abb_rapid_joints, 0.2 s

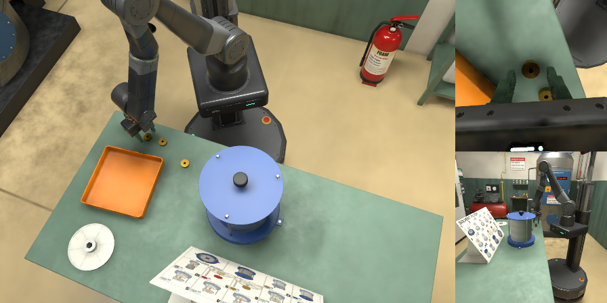R joints 57 44 113 0 23 -91, 202 -333 35, 0 1 -100, -56 83 1, 47. Torso joints 466. Base. Camera 917 -111 1170, -45 4 -89, 20 98 -6
MoveAbsJ [56.5,43.9,113.3,0.1,23.0,-90.6], vmax, fine, tool0;
g_MoveTo 46.9;
Set_torso [466.3];
Set_base [0.0,0.0,0.0];

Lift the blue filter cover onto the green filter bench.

MoveAbsJ [50.5,37.2,114.4,0.2,28.7,-79.4], vmax, fine, tool0;
Set_base [0.1,-0.1,0.0];
